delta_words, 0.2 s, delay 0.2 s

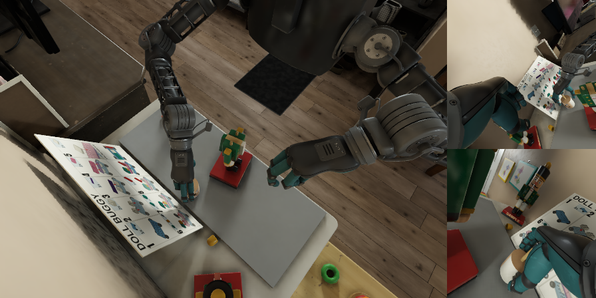R -94 764 280, 1 98 -19, 2 -19 -98, 72, tips 15 3 125, 23 90 126, 6 90 125, -10 41 66. L 130 477 193, -28 95 -14, 95 30 11, 27, tips 15 -26 124, 24 -68 126, 6 -68 125, -10 -40 66. Base. Camera 817, 1 88 48, 100 -2 0

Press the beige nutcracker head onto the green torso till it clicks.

R down 2 close 5t500504500i500497500m500495500r500500500 L right 0 open 1t500500500i500500500r500500500
